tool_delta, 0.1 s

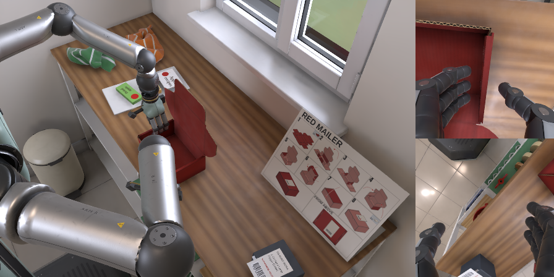R -123 976 554, 1 100 9, 17 -9 98, 118, tips 0 -68 145, 23 67 147, 0 67 147, -23 67 147. L -202 1083 986, 0 100 0, -58 0 82, 40, tips 0 29 145, 23 -28 146, 0 -28 146, -23 -28 147. Base. Camera 1176, 0 76 65, 100 0 0

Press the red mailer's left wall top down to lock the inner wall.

R500500500500500500499t500499500i500499500m500499500r500500500 L501511483500500500523t500513500i500488500m500488500r500488500 B500500500
